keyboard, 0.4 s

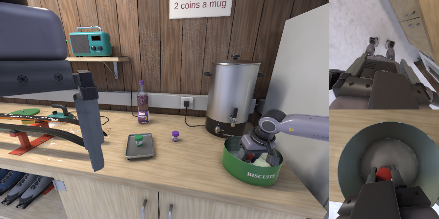R 328 380 466, -3 94 33, 100 1 6, 38. L -117 95 94, 0 100 0, 83 0 56, 94. Camera 419, 0 34 94, 100 0 0

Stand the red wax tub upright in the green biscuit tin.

R> f9 x8
